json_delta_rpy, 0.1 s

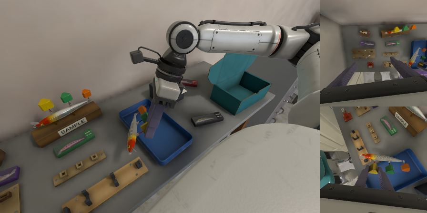R 357 -229 946, 5 37 -93, 76 -62 -20, 35. L 515 129 1164, 0 0 -100, 0 -100 0, 128. Base. Camera 130 -57 1297, 53 -51 -68, -69 -72 0

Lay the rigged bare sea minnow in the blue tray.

{"right": {"position": {"x": 0.3, "y": -10.0, "z": -4.1}, "rotation": {"roll": 1.5, "pitch": -2.6, "yaw": 2.4}, "grip": 0.00}}
